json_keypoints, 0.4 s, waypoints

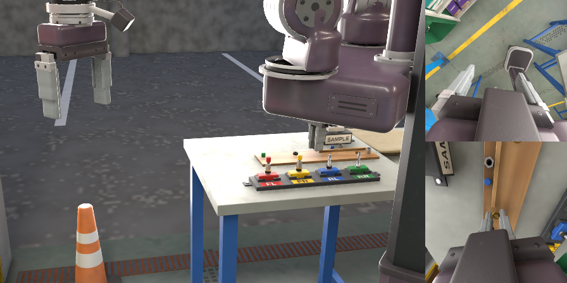R 254 -466 36, 0 -1 -100, -87 49 -1, 18. L 324 431 357, 0 0 -100, 0 -100 0, 94. Base. Camera -262 970 562, 50 -80 -33, -85 -53 1
{"right": {"points": [253.8, -464.9, 155.8, 270.7, -475.5, 35.9, 237.8, -457.0, 35.6]}, "left": {"points": [324.0, 431.0, 477.2, 323.7, 374.1, 357.2, 323.7, 488.1, 357.3]}, "base": [0.0, 0.0, 0.000]}

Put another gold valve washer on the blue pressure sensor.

{"right": {"points": [207.5, -395.6, 212.7, 217.8, -399.2, 92.8, 198.1, -393.9, 92.7]}, "left": {"points": [323.3, 431.9, 477.1, 323.2, 374.9, 357.1, 323.2, 488.9, 357.1]}, "base": [-0.1, 0.0, 0.000]}
